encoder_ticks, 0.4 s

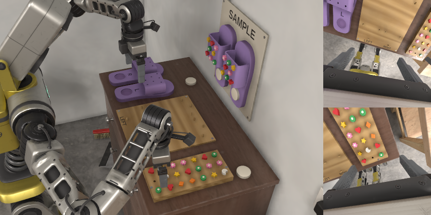R joints 71 80 -47 116 99 -107 52, 361 -359 114, 9 7 -99, -27 -96 -10, 110. L joints 131 2 -99 70 -50 98 -113, 403 -42 246, 0 0 -100, 0 -100 0, 110. Torso joints 431. Base. Camera 91 -987 920, 30 70 -65, 92 -40 0
2860,2959,1513,3363,3169,832,2642,110,3534,2073,923,2845,1484,3160,767,110,431,0,0,2048

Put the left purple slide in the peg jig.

2861,2956,1513,3363,3168,831,2645,110,3534,2074,923,2846,1483,3159,767,110,431,22,0,2027
